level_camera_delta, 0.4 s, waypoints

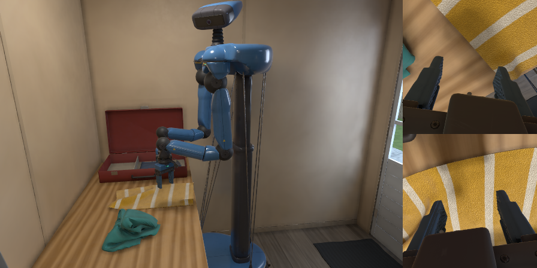R -244 645 1541, 0 100 0, 99 0 12, 67. L -206 641 1302, -1 100 1, 69 0 72, 68. Base. Camera 785, -1 27 96, 100 2 0

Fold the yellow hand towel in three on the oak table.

R346480466500500500500 L365479453499553500500
